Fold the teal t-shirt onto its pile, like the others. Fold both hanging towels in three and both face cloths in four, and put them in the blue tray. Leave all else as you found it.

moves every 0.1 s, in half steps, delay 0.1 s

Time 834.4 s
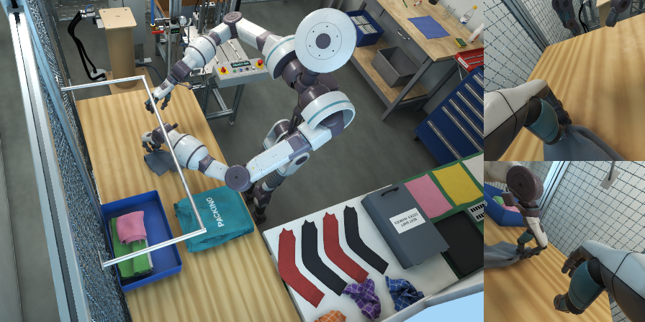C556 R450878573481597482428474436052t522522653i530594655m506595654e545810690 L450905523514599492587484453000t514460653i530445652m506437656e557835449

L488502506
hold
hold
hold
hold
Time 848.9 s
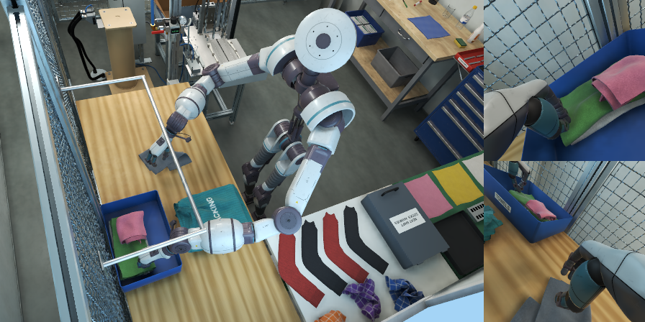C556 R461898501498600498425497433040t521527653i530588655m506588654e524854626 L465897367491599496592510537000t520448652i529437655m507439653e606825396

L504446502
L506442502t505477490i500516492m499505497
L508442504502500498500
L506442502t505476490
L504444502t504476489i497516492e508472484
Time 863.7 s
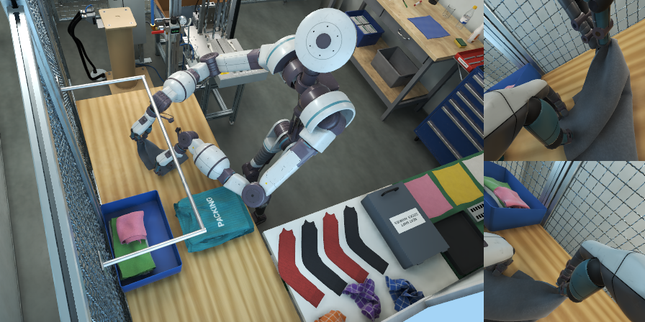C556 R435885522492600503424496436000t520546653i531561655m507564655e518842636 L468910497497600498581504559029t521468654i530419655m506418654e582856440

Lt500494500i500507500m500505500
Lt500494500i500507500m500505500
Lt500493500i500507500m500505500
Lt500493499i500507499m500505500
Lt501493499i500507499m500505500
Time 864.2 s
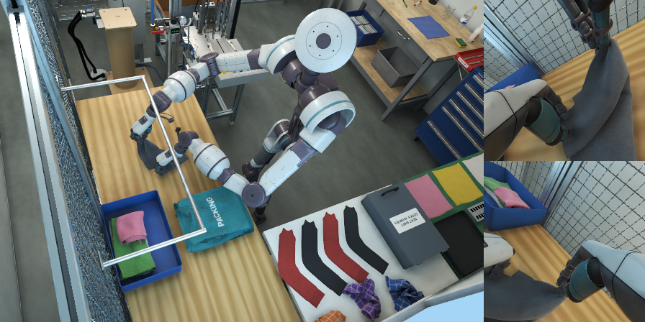C556 R435885522492600503424496436000t520546653i531561655m507564655e518842636 L468910497497600498581504559014t521462654i530429655m506425655e581856440

Lt501493500i500506500m500505500
Li500505500m500505500
L500508498t500495500i500505499m500505500
Lt500493499m500505500
Lt500492499m500506499
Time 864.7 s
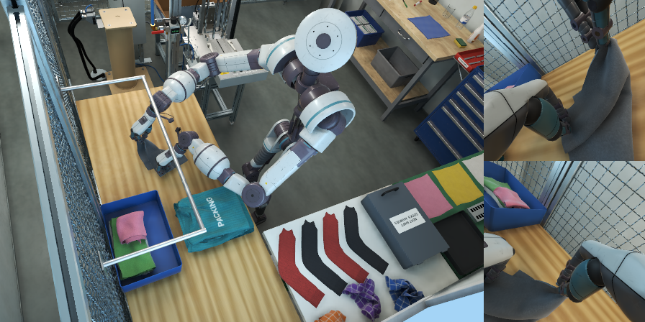C556 R435885522492600503424496436000t520546653i531561655m507564655e518842636 L468910497497600498581504559000t521454654i530438655m506433655e582856440

Lm500505500
Lt500492500
L500506498t501491497i500506498m500502499
Lt503478491i499515494m500506496
Lt504466485i498523490m501510494
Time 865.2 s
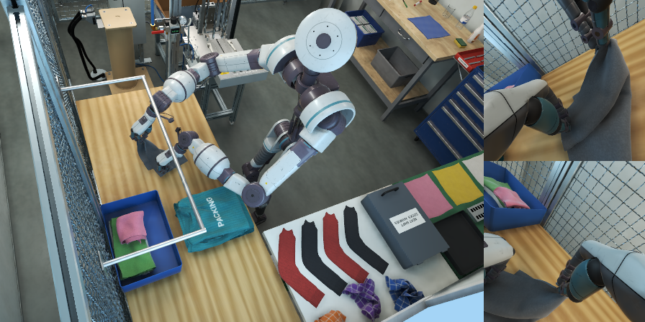C556 R435885522492600503424496436000t520546653i531561655m507564655e518842636 L468910497497600498581504559000t521450655i530436655m506439655e582856440

Lt505465484i498524489m501511495
L498506498
Lm501509495
L500506498
hold
hold
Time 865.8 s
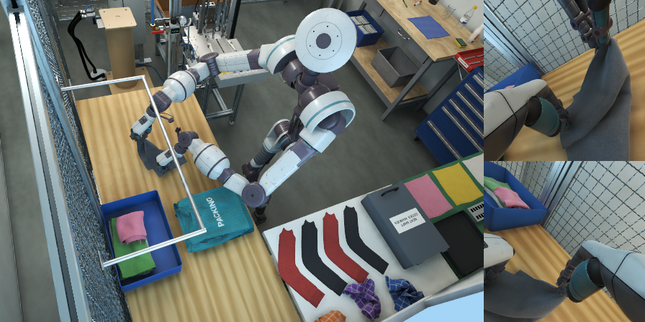C556 R435885522492600503424496436000t520546653i531561655m507564655e518842636 L468910497497600498581504559000t520448653i531439654m506441653e582856440

L500508498
hold
hold
hold
hold
L500506498
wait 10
L500494500
L500486498
L500480498
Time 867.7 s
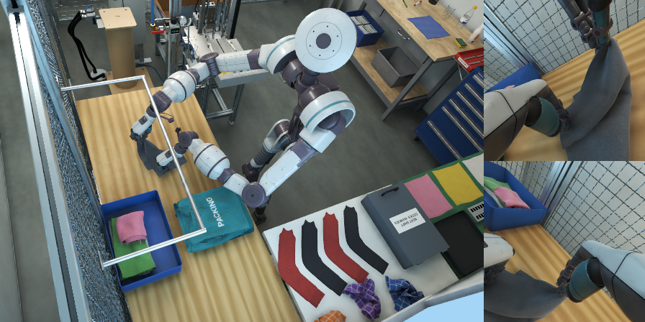C556 R435885522492600503424496436000t520546653i531561655m507564655e518842636 L468910497497600498581504559000t520448653i531439655m506441653e582856440

L500478500
L500484502
hold
hold
Lt502501500i499497500m500494501
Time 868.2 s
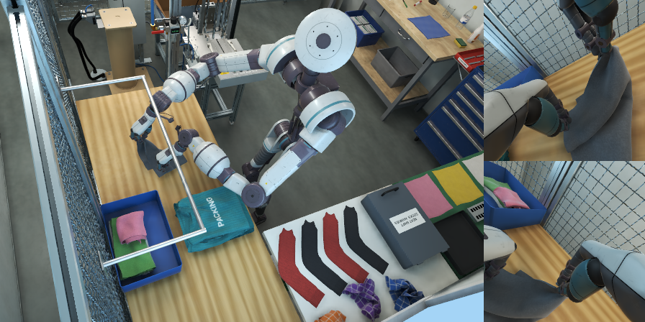C556 R435885522492600503424496436000t520546653i531561655m507564655e518842636 L468906497497600498581504559000t520448653i531439654m506441653e581855440

hold
hold
Lt501494498i500504498m500500499
L502502500t502492497i500505498m500502499
Lt501496499i500503499m500501500
Lt501498499i500501499
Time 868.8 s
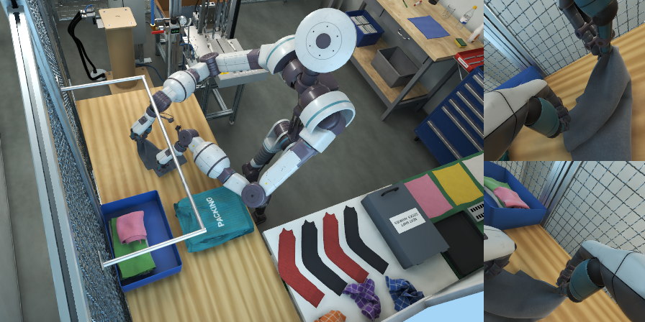C556 R435885522492600503424496436000t520546653i531561655m507564655e518842636 L468906497497600498581504559000t520448653i530435655m506436654e581855440

hold
Lt501498499i500501500
Lt501497499i500502500
L498502498t501500500i500501500m500499500
L494502496t501509501i500491501m500491501
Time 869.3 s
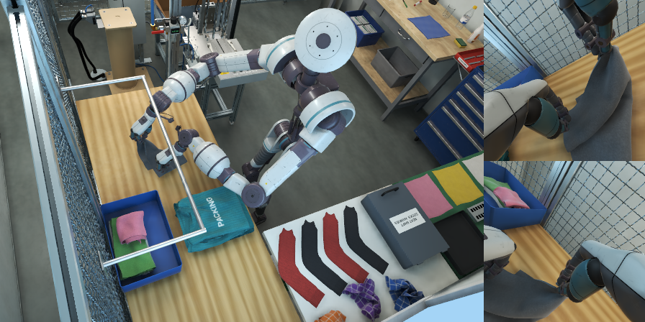C556 R435885522492600503424496436000t520546653i531561655m507564655e518842636 L468906497497600498581504559000t520449653i531435655m506436654e581855439

L492500496t501519501i500482501m500478503
L492500496t501521500i499485499m500485500
L492500494i500486499m500487499
L492500494
L492500494t500501500i500496500
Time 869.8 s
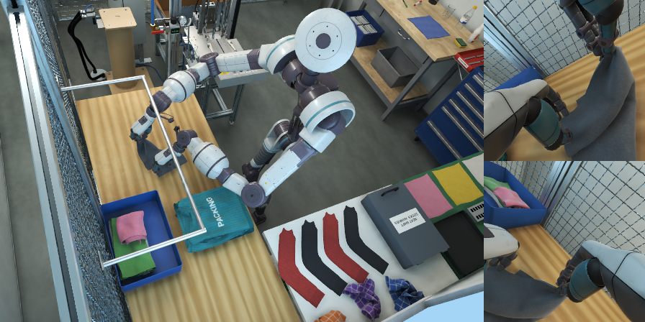C556 R435885522492600503424496436000t520546653i531561655m507564655e518842636 L466906496497600498581504559033t521470653i530416654m506417655e581855440

L494500494
L494500492
L492500492
L494500496
hold
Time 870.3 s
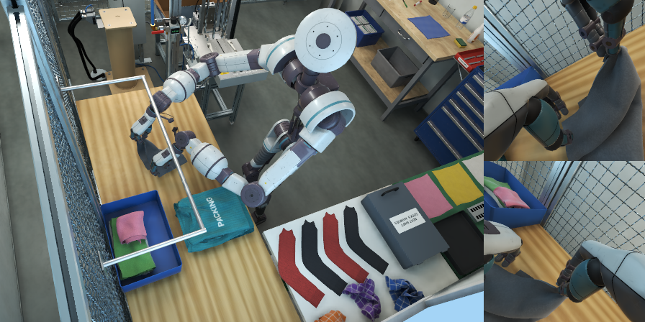C556 R435885522492600503424496436000t520546653i531561655m507564655e518842636 L464906494497600498581504559036t521470653i530414654m506414655e580854440

L498500500
hold
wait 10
L500500500500506500500
L500502500500514500500e502490484
L500502500500522500500
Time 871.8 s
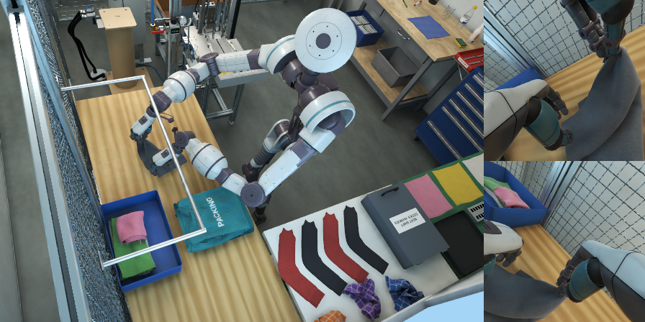C556 R435885522492600503424496436000t520546653i531561655m507564655e518842636 L464906494497600498582504558036t521470653i530414654m506414655e580854439

L500502500500528498500
L500504500500532498500
L500502502502532498500
L500502502502532500500
L500502500502532500500e506478468
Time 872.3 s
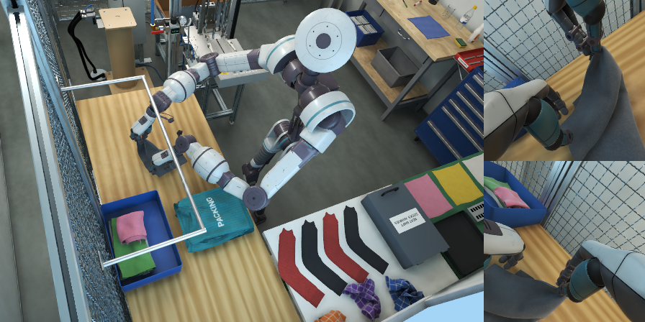C556 R435886522492600503424496436000t520546653i531561655m507564655e518842636 L464907494497600498593503536036t521470653i530414654m506414655e582851433

L498504500502534498500
L498502498502534498500
L500504500502532498500
L500502500502530500500
L498502500502526500500
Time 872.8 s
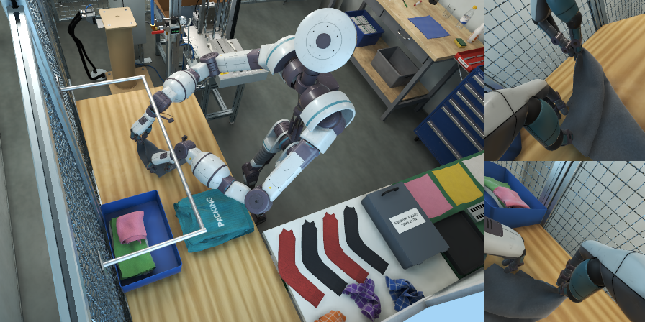C556 R435886522492600503424496436000t520546653i531561655m507564655e518842636 L463907495498600498600502506036t521470653i530414654m506414655e583845426

L498502500502518500500
L500500500502510500500
hold
hold
hold
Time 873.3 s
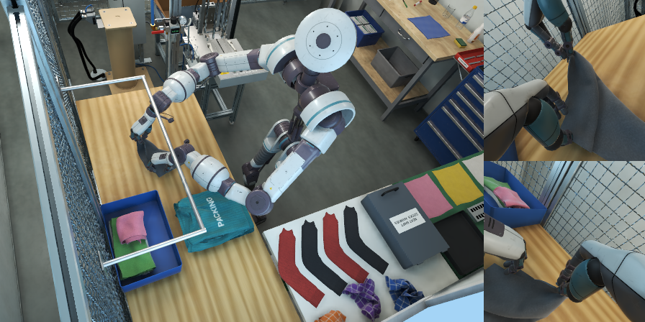C556 R435885522492600503424496436000t520546653i531561655m507564655e518842636 L463908495498600499600502491036t521470653i530414654m506414655e583843423

L500504500
L498512500
L498520500
L500522500
L500518502
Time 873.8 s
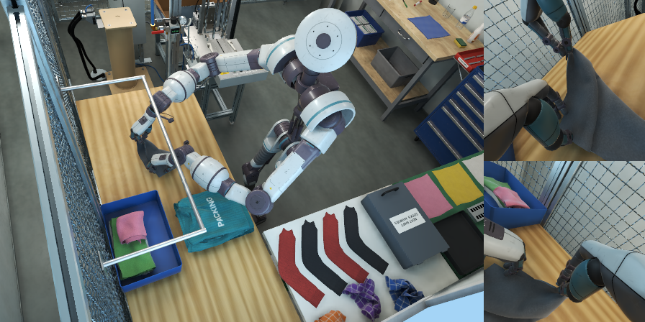C556 R435885522492600503424496436000t520546653i531561655m507564655e518842636 L463910495498600500600502492036t521470653i530414654m506414655e583844424

L500512502
hold
L500508500t501500500
L500508500500500500500
hold
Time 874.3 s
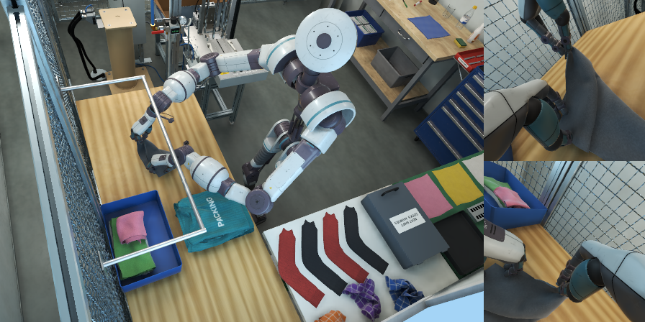C556 R436886522492600503424496436000t520546653i531561655m507564655e518842636 L463911495498600500600502492036t520470653i530414654m506414655e583844425

L500506500t502500500
Lt502500501
L500504500
Lt502500501
L500506500i499499500
Lt502500500
hold
Li501500500
Lt502500500
Lt502499500m500501500
Lt501495500i500503500m500504500
Li500504500m500505500
Lt500494500i500504500m500505500
